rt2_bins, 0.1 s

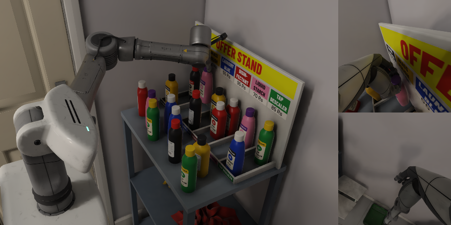R 489 -463 436, 0 0 -100, 100 0 0, 104, tips 9 -10 133, 25 112 135, 7 113 135, -11 113 131. L 746 553 218, 37 -4 -93, -13 -99 -1, 22, tips 15 -31 133, 26 -69 136, 6 -69 135, -11 -47 60. Base. Camera 68 -439 826, 37 73 -58, 89 -45 0

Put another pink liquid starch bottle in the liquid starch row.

0 128 128 128 128 128 128 0 128 128 128 128 128 128 128 128 128 128 128 128 125 123 146 129 129 129 236 128 128 128 128 128 128 128 128 128 128 128 128 128 128 128
